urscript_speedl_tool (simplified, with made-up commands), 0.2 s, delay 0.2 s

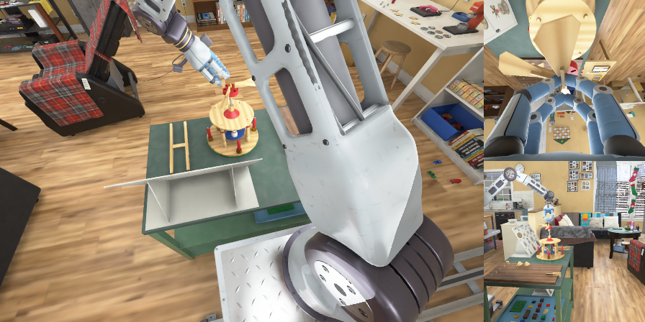R -69 374 606, 56 81 20, -28 -5 96, 0, tips 18 -9 145, 18 7 145, -18 5 146, -18 -5 146. Base. Camera 703, 0 82 57, 100 0 0

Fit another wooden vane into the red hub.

speedl(in_tool([-0.002, 0.009, 0.028, 0.01, 0.07, -0.11]), a=5)
rq_move(254)
set_thumb([0.000, 0.000, 0.000])
set_index([0.000, 0.000, 0.000])
set_middle([0.000, 0.000, 0.000])
set_ring([0.000, 0.000, 0.000])
set_base([0.000, 0.000, 0.00])
